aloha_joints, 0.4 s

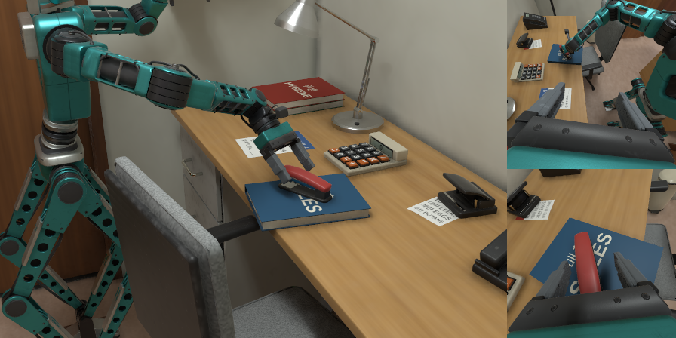R joints 82 59 -105 90 -141 80 112, 525 -481 825, 31 -65 -69, -91 -42 0, 80. L joints 76 18 -26 90 104 -106 149, 425 36 1170, -15 -75 -64, -96 26 -7, 94. Torso joints 145. Camera -98 -1781 1522, 33 84 -43, 93 -37 -2
[1.333, 0.316, -0.460, 1.574, 1.815, -1.843, 2.595, 1.00, 1.429, 1.025, -1.840, 1.570, -2.463, 1.395, 1.947, 0.86, 0.145]

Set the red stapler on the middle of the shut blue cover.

[1.332, 0.316, -0.460, 1.574, 1.814, -1.843, 2.595, 1.00, 1.537, 1.061, -1.803, 1.726, -2.405, 1.558, 1.920, 1.00, 0.145]
